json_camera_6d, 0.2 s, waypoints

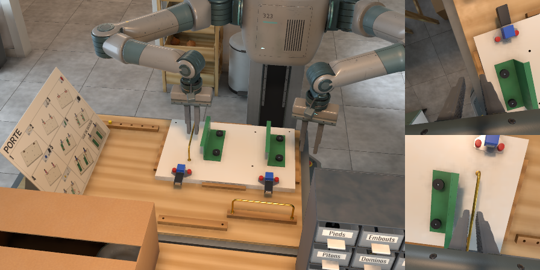R -33 -18 1640, 1 76 65, -99 -8 11, 15. L 331 39 1508, 1 76 65, -95 -19 24, 30. Base. Camera 1935, -1 -76 -65
{"right": {"position": [-0.033, -0.018, 1.640], "rotation": [-0.138, 0.645, -0.751, -0.990, -0.081, 0.112], "gripper": 0.015}, "left": {"position": [0.331, 0.039, 1.508], "rotation": [-0.307, 0.617, -0.724, -0.952, -0.192, 0.240], "gripper": 0.030}, "base": [0.000, 0.000, 0.000]}

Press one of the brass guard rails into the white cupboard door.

{"right": {"position": [-0.032, -0.036, 1.627], "rotation": [-0.138, 0.644, -0.752, -0.990, -0.081, 0.112], "gripper": 0.015}, "left": {"position": [0.332, 0.039, 1.508], "rotation": [-0.307, 0.617, -0.724, -0.952, -0.192, 0.239], "gripper": 0.030}, "base": [0.000, -0.001, 0.000]}
